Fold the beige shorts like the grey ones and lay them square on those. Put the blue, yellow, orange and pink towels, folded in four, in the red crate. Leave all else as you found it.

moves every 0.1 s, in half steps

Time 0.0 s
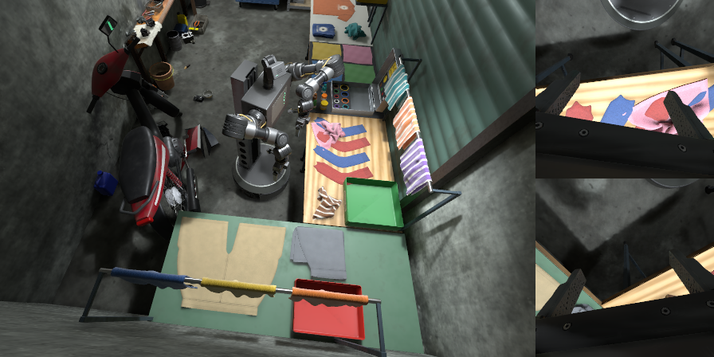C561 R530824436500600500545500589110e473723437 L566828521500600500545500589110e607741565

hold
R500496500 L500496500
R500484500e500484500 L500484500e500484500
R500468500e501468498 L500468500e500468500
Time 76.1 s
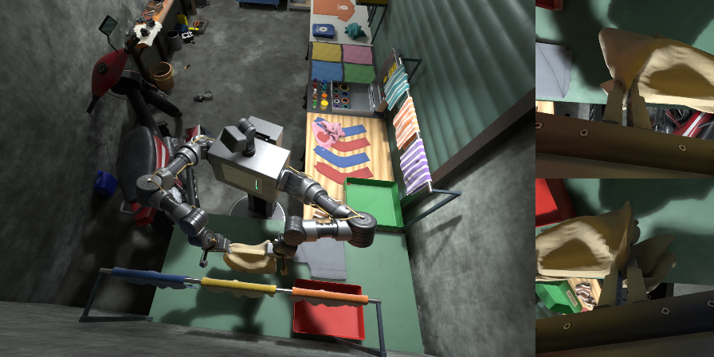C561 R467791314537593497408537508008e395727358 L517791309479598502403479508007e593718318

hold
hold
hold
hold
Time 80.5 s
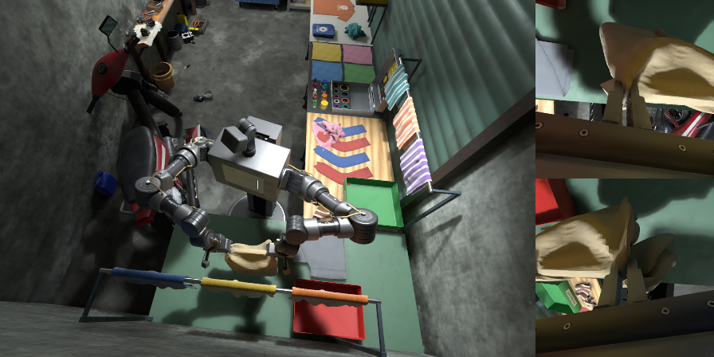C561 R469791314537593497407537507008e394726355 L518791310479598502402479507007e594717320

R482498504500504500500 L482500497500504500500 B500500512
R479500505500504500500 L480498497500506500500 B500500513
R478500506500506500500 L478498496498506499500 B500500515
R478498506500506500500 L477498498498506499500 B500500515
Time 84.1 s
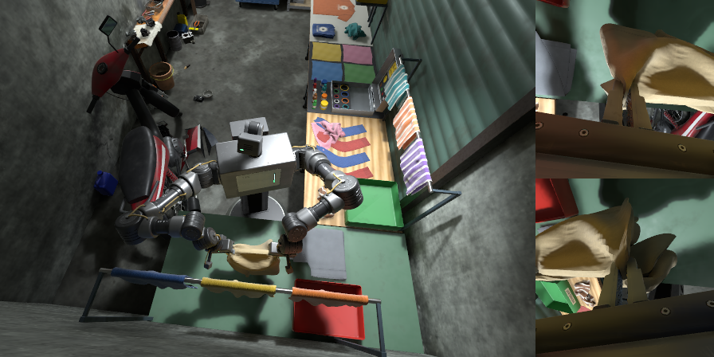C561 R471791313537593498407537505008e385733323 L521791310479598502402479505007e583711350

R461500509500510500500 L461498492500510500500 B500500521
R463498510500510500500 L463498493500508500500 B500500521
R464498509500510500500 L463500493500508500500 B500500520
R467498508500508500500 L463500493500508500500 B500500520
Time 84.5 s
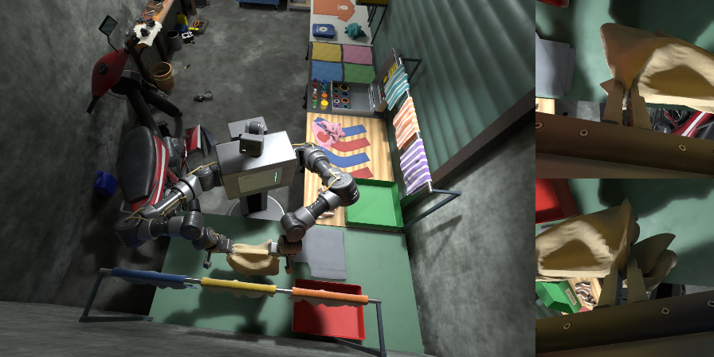C561 R471791313537593497407537506008e384734320 L520791310479598502402479505007e580711353

R467500508500508500500 L465500494500508500500 B500500519
R467500508500508500500 L468498494500508500500 B500500518
R467498508502508501500 L468498494500508500500 B500500517
R470498508502508501500 L469498495498508499500 B500500516
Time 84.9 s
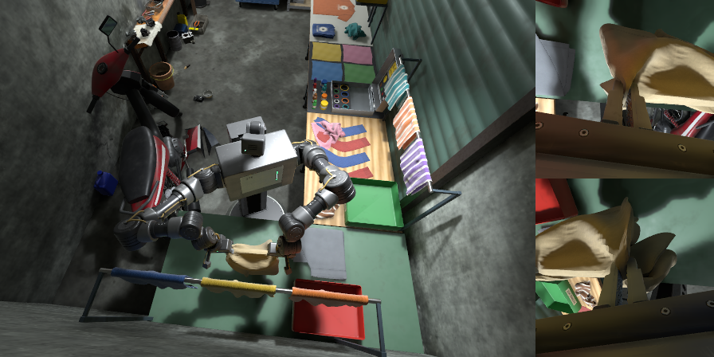C561 R470791313537593498407537506008e384736318 L519791310479598502402479505007e577711356

R470500508500508500500 L471498496497508500500 B500500515
R473500507499506502500 L472498494499508502500 B500500514
R475498507499506502500 L474500496500506500500 B500500513
R478498506500506500500 L475500497500506500500 B500500512
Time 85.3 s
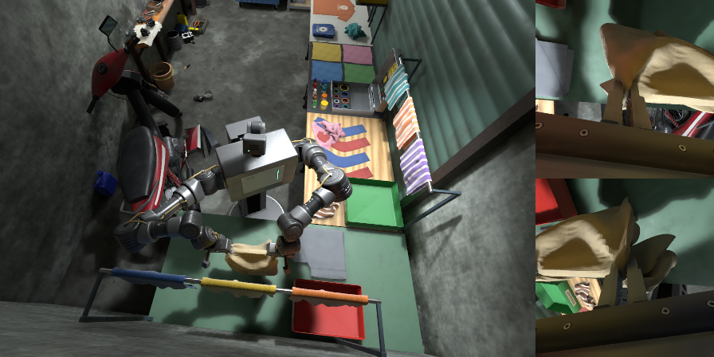C561 R469791313537593497407537507008e383737317 L519791310480598502402479507007e574712358

R478498506500506500500 L478498496500506500500 B500500511
R479498505500504500500 L478498496 B500500510
R481500506500504500500e480500517 L481498496500504500500 B500500510
R482500504500504500500 L482500497500504500500 B500500508
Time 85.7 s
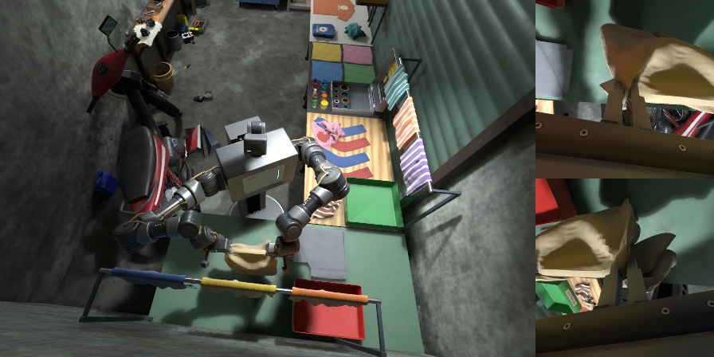C561 R469791313537593497407537507008e382738316 L518791309479598502402479507007e572712360

R485498504500504500500 L484500498500504500500 B500500507
R486498505500504500500 L487498498500504500500 B500500506
R488498503500504500500 L488498499 B500500505
R490498503 L491498499500502500500 B500500503
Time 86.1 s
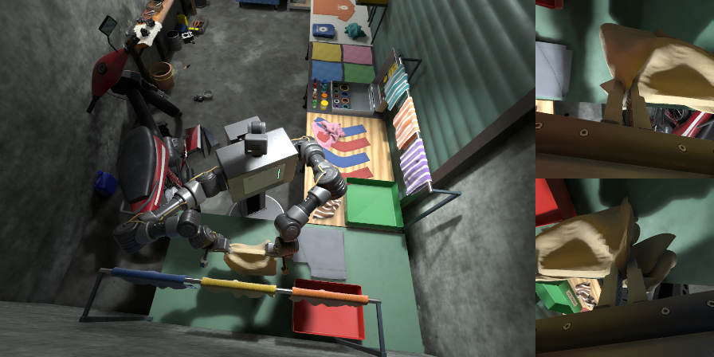C561 R468791314537593496408537508008e382739317 L517791309479598502402479507007e570713361

R490500503500502500500 L491500499500502500500 B500500502
R493500502 L493500500
R494498501 L494500501500502500500
R496498502 L497498500
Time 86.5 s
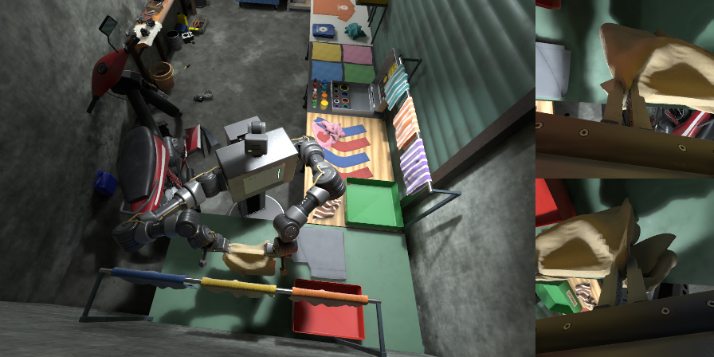C561 R467791314537593496408538508008e381739317 L516791309479598503403479508007e569713361

R498500503500502500500
L498498499
hold
R500498500
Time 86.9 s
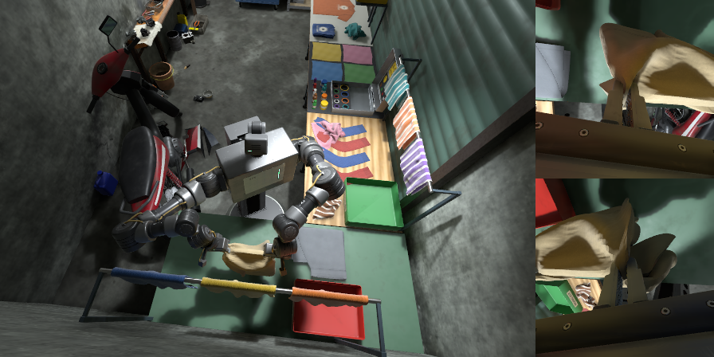C561 R466791314537593496408538509008e380740317 L515791309479598503403479509007e568713360

hold
hold
L503498502
hold
L500500500
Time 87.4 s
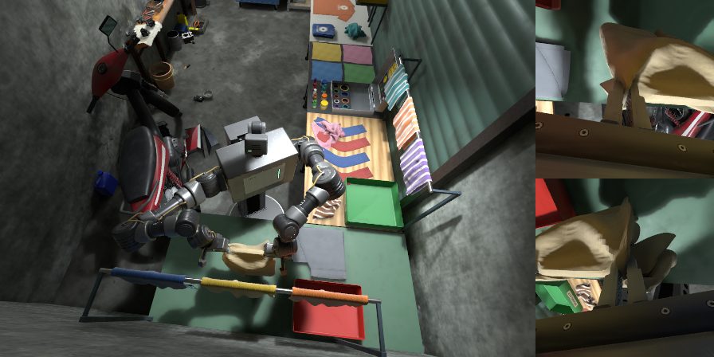C561 R466791314537593496408538509008e380740317 L516791309479598503403479509007e568713360

hold
hold
hold
hold
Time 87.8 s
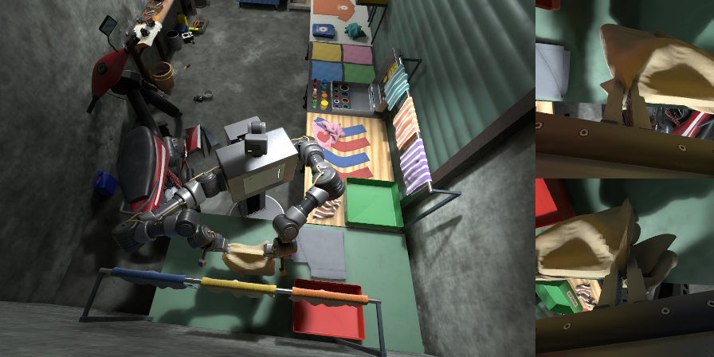C561 R466791314537593496408538509008e380740317 L515791309479598503403479509007e568713360

hold
hold
hold
hold
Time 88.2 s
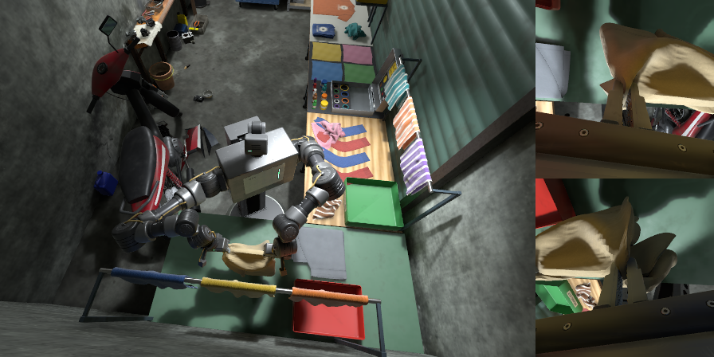C561 R466791314537593496408538509008e380740317 L515791309479598503403479509007e568713360

hold
hold
hold
hold
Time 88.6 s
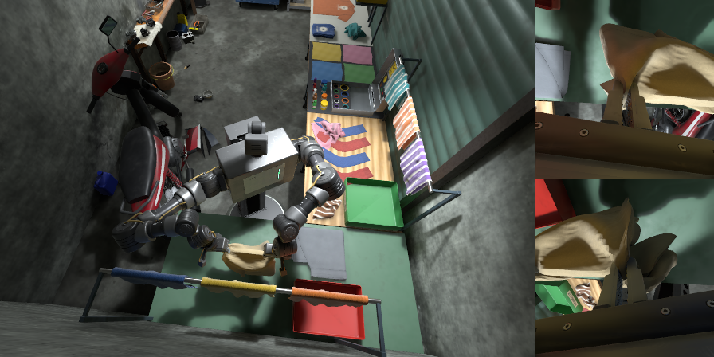C561 R466791314537593496408538509008e380740317 L515791309479598503403479509007e568713360

hold
hold
hold
hold
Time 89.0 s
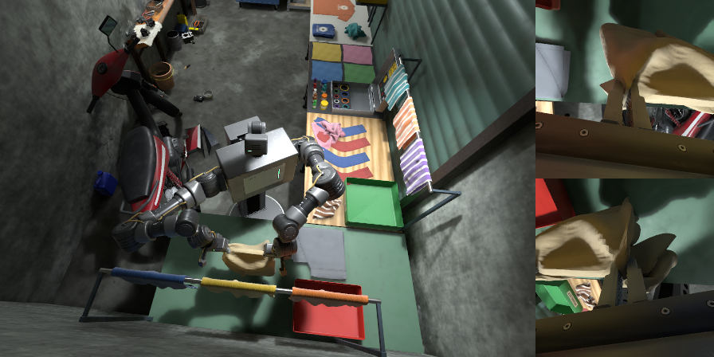C561 R466791314537593496408538509008e380740317 L515791309479598503403479509007e568713360

hold
hold
hold
hold
hold
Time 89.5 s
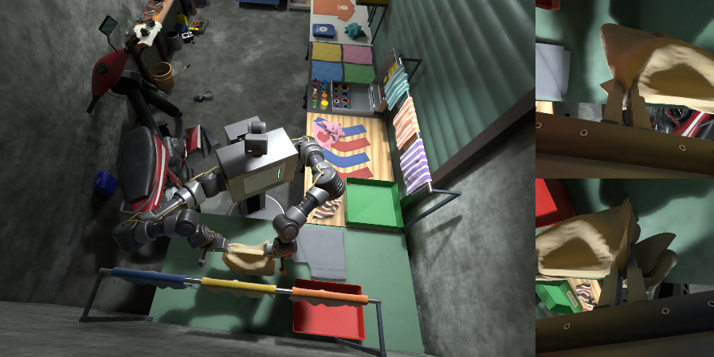C561 R466791314537593496408538509008e380740317 L515791309479598503403479509007e568713360

R516496499e514484495 L517494500
R534490498497500500500e528466488 L536490499497500500500
R558484495493500500500e549446484 L559484494494500501500
R576482494493500500500e564442477 L576482494492500501500
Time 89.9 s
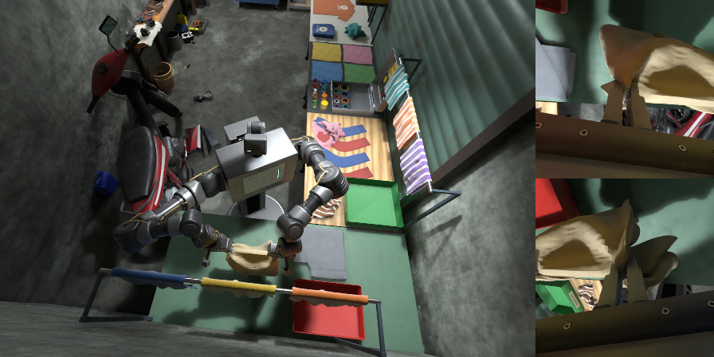C561 R472790313537593494408538509008e386733315 L521790308479598501403479509007e573712362

R582480493493500500500 L584482494492500501500
R582482493493500500500 L584482494492500501500
R582484493491498499500 L582484493493500500500
R579486493491498499500 L581486494491502499500
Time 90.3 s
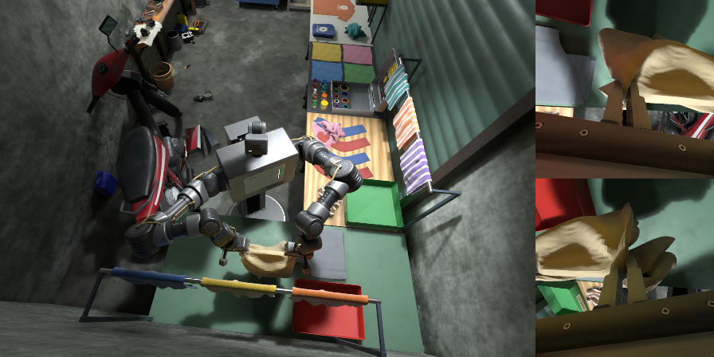C561 R489786312537592490408538506008e403724309 L539786307478597495403479510007e586709367

R579488493488500499500 L581490494488500499500
R579490493483500500500e591462487 L582490496484500501500
R582490496478500499500e600456496 L584490497479500502500
R584490497476500500500 L586490498474500501500
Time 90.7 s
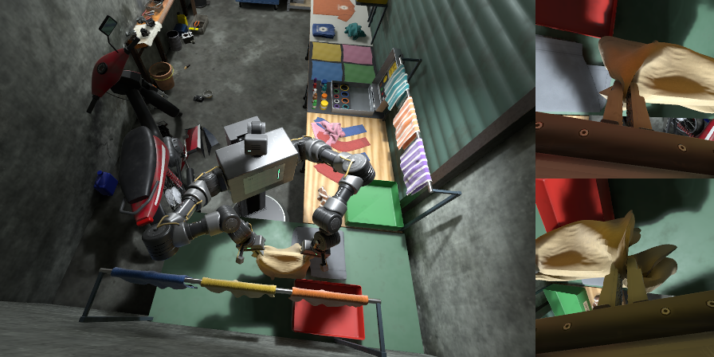C561 R504785310537591482408538502008e422716306 L553785305478597487403480513007e600708374

R583492501474500501500e611456511 L584492500474500501500
R583492501474500501500e610446528 L582492500474500501500
R580492502474500501500e610448536 L580492502474500501500
R580492502473500500500e611460538 L580492502473498500500
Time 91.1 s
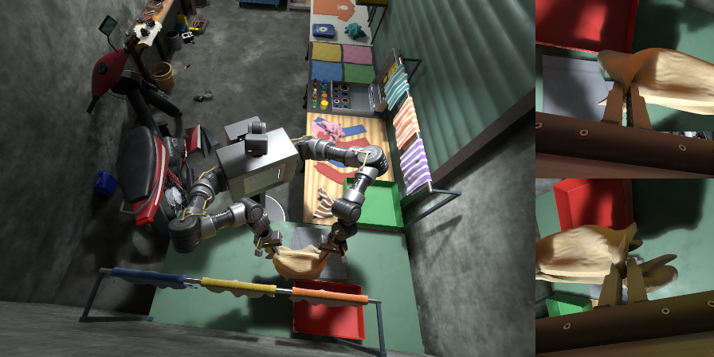C561 R523783310537586464407537495008e445706311 L573783305477592467403481517007e616710386

R580494502470498500500e614458554 L582496503472498502500
R580498502466500502500e622462564 L583498501469500502500
R580500502465500504500e626470575 L582500503466500502500
R581504504465500504500e627476587 L582504503464498501500
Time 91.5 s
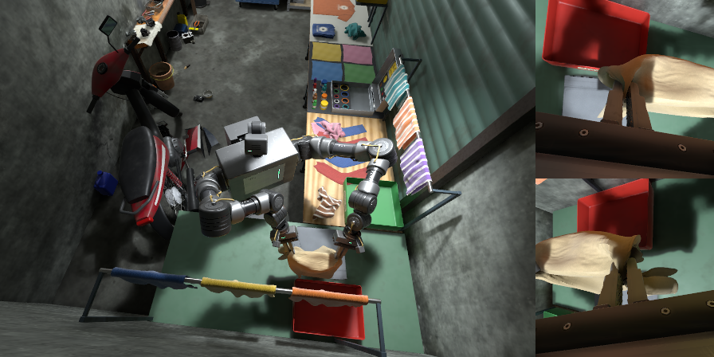C561 R538783310536578449407534488008e470700323 L587783305476584451403484519007e631716399

R579504503463500503500e625488591 L581508504464498501500
R575506505464500501500e619510582 L575508505464498501500
R561508505472500502500 L561508505470500503500
R545506503479500502500e567528537 L545506503479500502500
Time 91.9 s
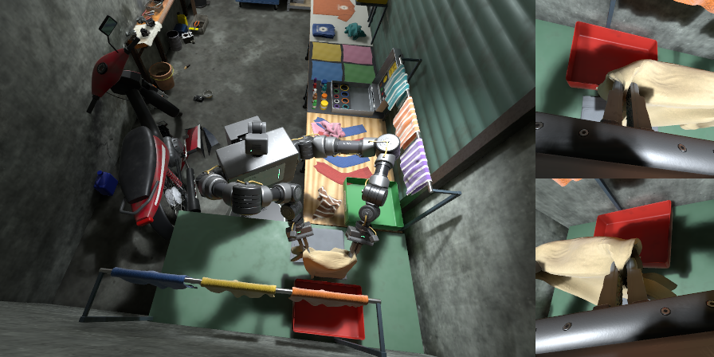C561 R556785312534563430406528479008e493700339 L605785307476567430403488522007e643728413

R520502500487500501500e537520514 L523502499487500501500
hold
R494498498
L497498500
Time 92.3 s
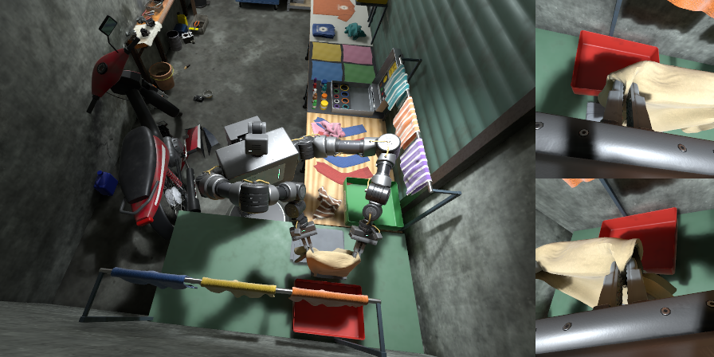C561 R559785311534559427406526478007e498703341 L608785307475563426403489523007e646731417

hold
hold
hold
hold
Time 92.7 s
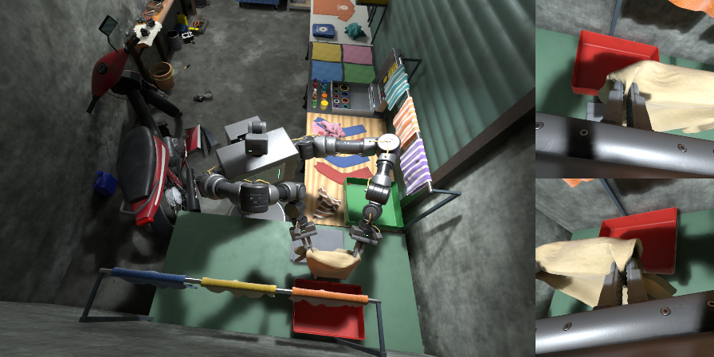C561 R559785312534559427406526478007e498703341 L609785307475563426403489523007e646731417

hold
hold
hold
hold
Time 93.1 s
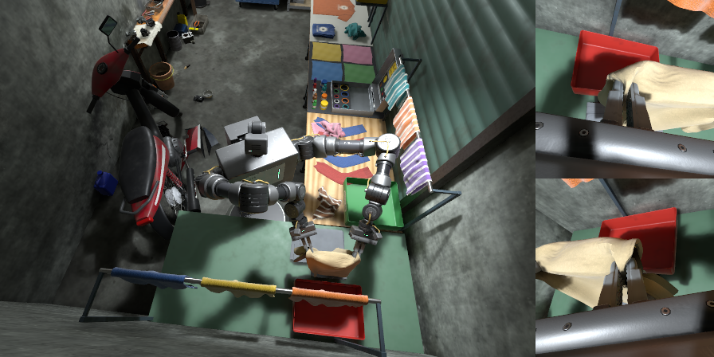C561 R559785312534559427406526478008e498703341 L608785307475563426403489523007e646731417

hold
hold
hold
hold
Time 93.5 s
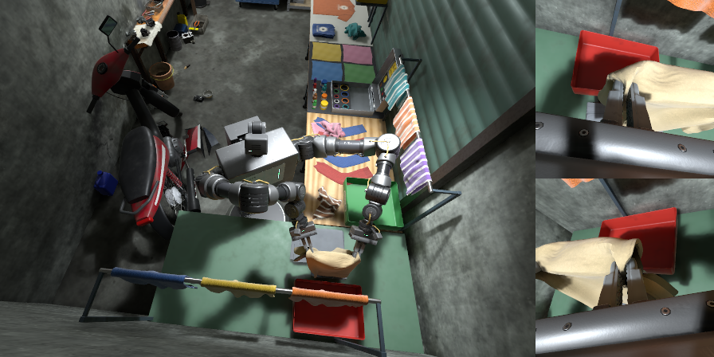C561 R559785311534559427406526478007e498703341 L608785307475563426403489523007e646731417

hold
hold
hold
hold
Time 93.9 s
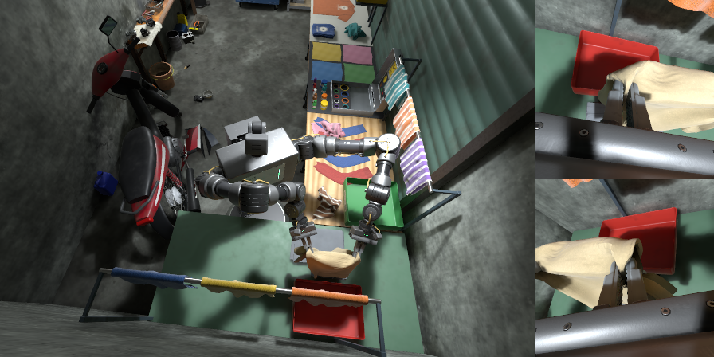C561 R559785312534559427406526478007e498703341 L608785307475563426403489523007e646731417

hold
hold
hold
hold
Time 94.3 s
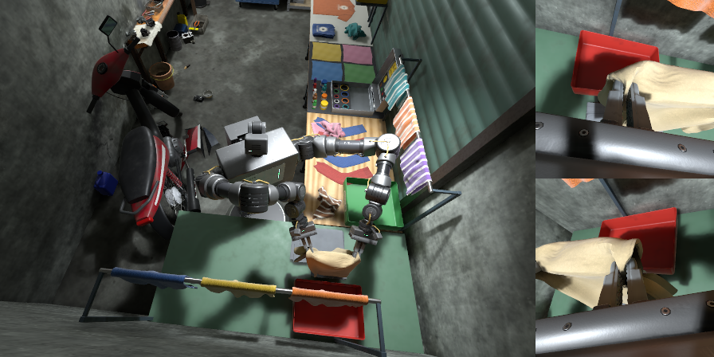C561 R559785312534559427406526478008e498703341 L608785307475563426403489523007e646731417

hold
hold
hold
hold
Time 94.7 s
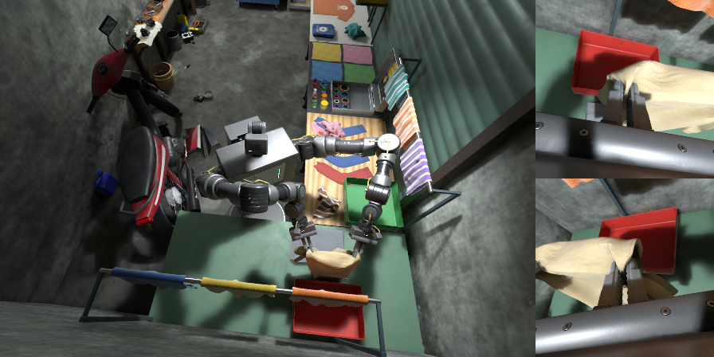C561 R559785312534559427406526478007e498703341 L608785307475563426403489523007e646731417

hold
hold
hold
hold
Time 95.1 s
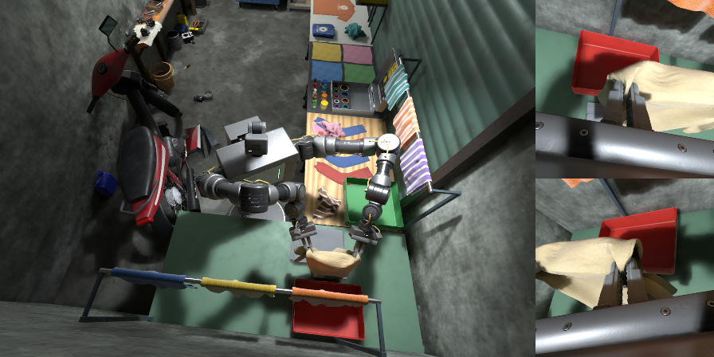C561 R559785312534559427406526478008e498703341 L608785307475563426403489523007e646731417

hold
hold
hold
hold
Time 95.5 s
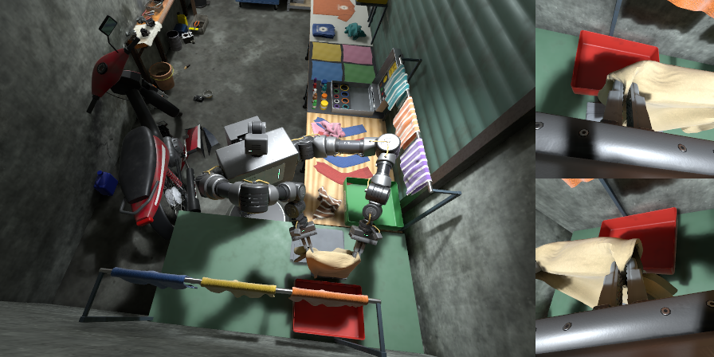C561 R559785312534559427406526478007e498703341 L608785307475563426403489523007e646731417

R498500486e496496502 L498500486
R497502470e489496492 L495502469
R494506454 L494506454
R492512447 L493510448
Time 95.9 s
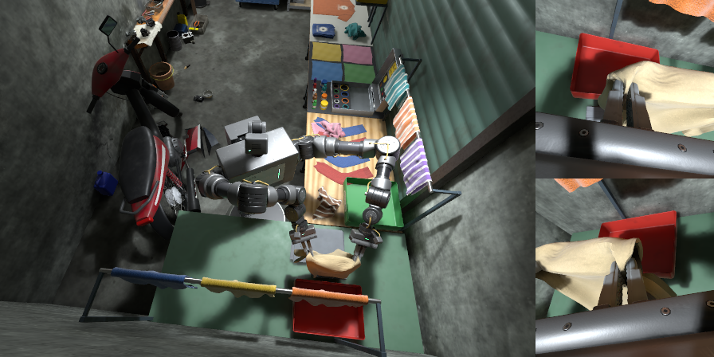C561 R558786307534559426406526478007e496703339 L608786302475563426403489523007e644731411

R494518454 L494518454
R495524466 L495524466
R500536480 L497538480e493514473
R499550484 L499550487
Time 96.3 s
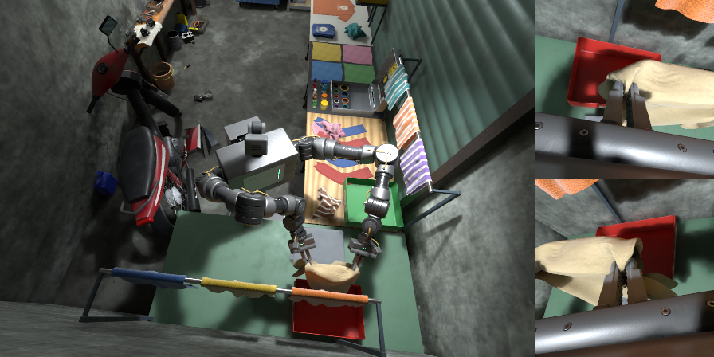C561 R557790299534559427406526478007e495707332 L607790294475563426403489523007e642734404

R498560489 L498558489
R498560493 L500560490
R499556502e528534496 L500556500
R501548513502500501500e526528502 L502548514
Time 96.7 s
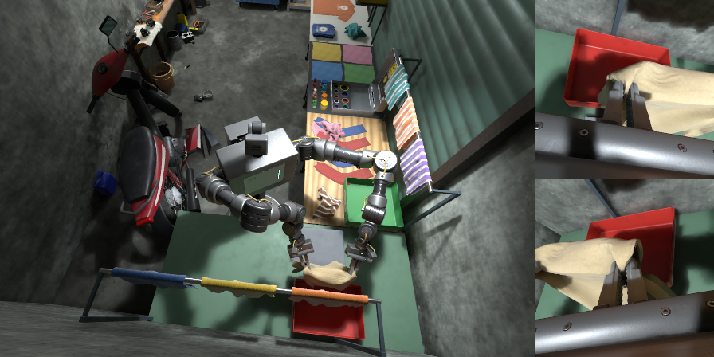C561 R557803297534559427406526478007e500716329 L607804292475563426403489523007e643740400

R502544528504500501500e529526508 L503544530
R503540540 L503542540
R502534538503500500500 L502534538
R500524530 L503524530
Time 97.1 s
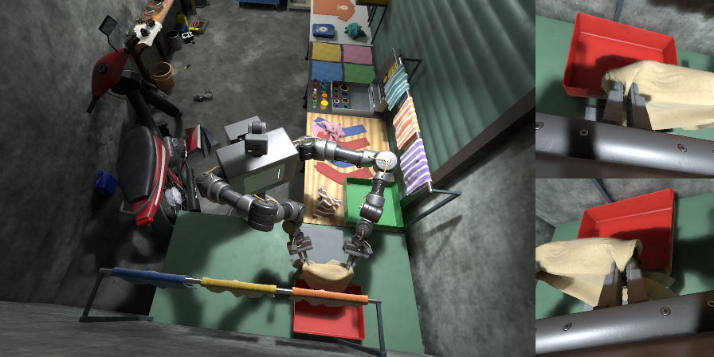C561 R558811302534561428406527478007e506721332 L607811298476563426403489523007e646745404

R500512517 L501510516
hold
L497498500
hold
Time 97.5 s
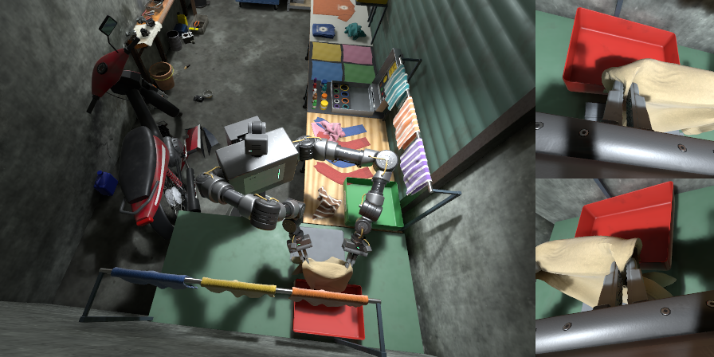C561 R558814305534561428406527479007e508722333 L608814300476563426403489523007e647746406

hold
hold
hold
hold
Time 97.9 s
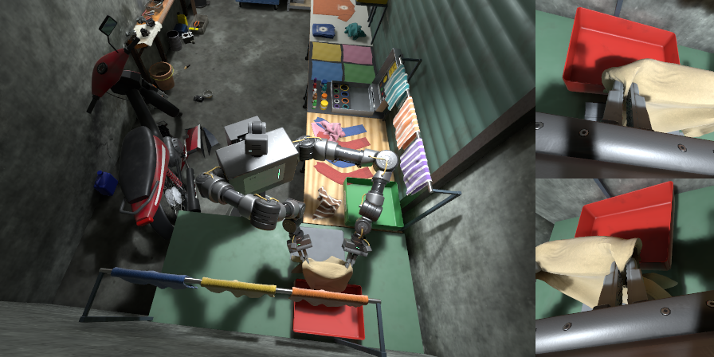C561 R558814305534561428406527479007e508722333 L608814300475563426403489523007e647746406

hold
hold
hold
hold
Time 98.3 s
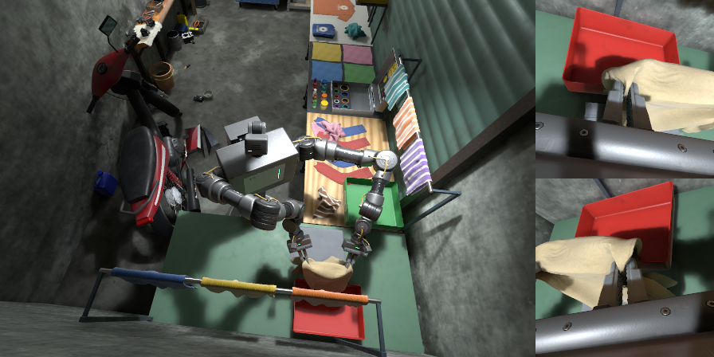C561 R558814305534561428406527479007e508722333 L608814300475563426403489523007e647746406

hold
hold
hold
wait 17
R501508506501500498500 L501508506
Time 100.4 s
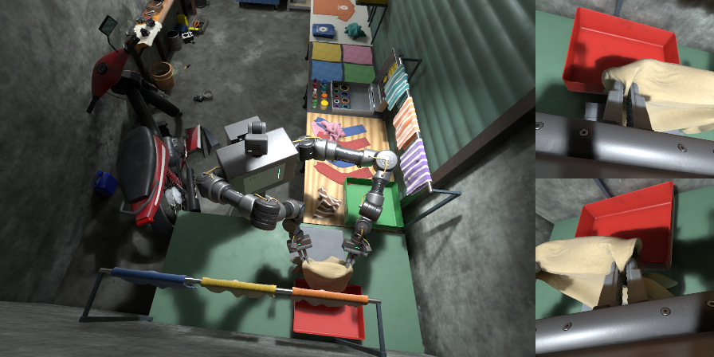C561 R558814305534561428406527479007e508722333 L608814300475563426403489523007e647746406

R501516513503498500500 L501516513
R502524521504498498500e507522490 L502524521
R502526528505498496500 L503526530e514530522
R502522534508498496500 L504524535503500500500e514528528
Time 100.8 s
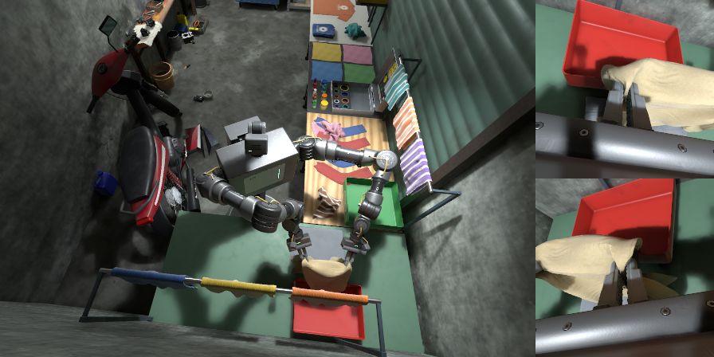C561 R558818309536563431407529478007e509726332 L608818304476563426403489523007e648750409

R503514540510496497500 L503516540e512514531
R503508544512496497500 L504508542503498500500e511502535
R501508546512496494500 L501504546504498498500
R503508547512496494500 L503506547
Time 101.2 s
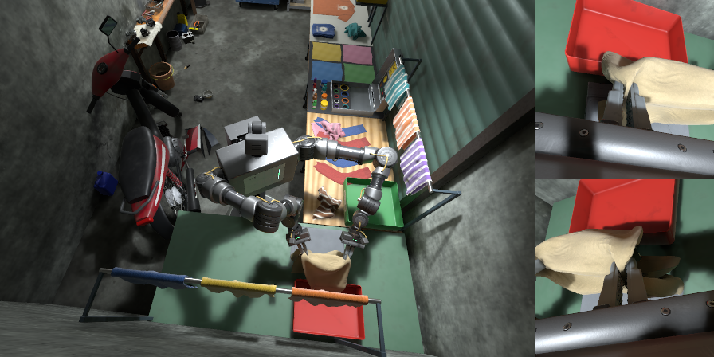C561 R559821318539567436408534478007e510726332 L609821313477565428403489522007e651752415

R505508548514496495500 L506510546504500498500
R506508546515498496500 L506510546506498499500
R504510545515498496500 L504510545507500500500
R501512546516498495500 L503510544508500499500
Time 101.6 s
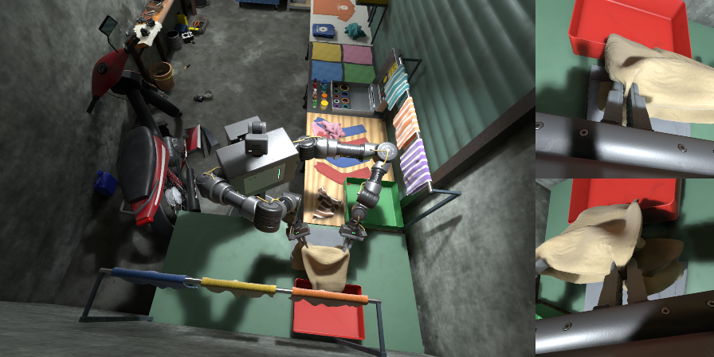C561 R560823327543571444410539480007e511727332 L610823322477568430403489521007e653752423

R503510544516498495500e498514486 L503510544507500498500
R502508534512498497500e498514486 L501508536506500499500e504510528
R501506526510498497500 L503508527e506514526
R501504516 L502504514503500500500e501510508
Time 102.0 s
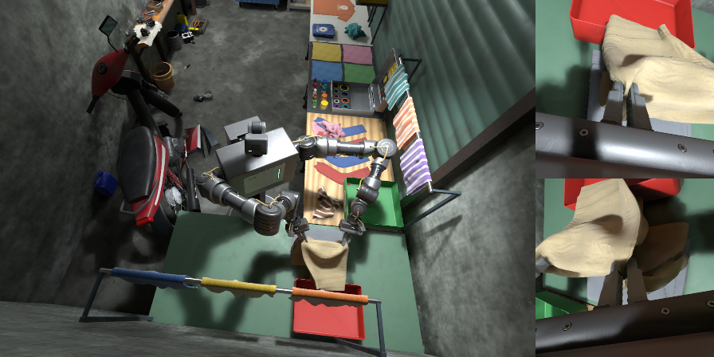C561 R561825335545575452411543483007e510729330 L610825330478570433403489520007e654754428

hold
L498498499
hold
hold
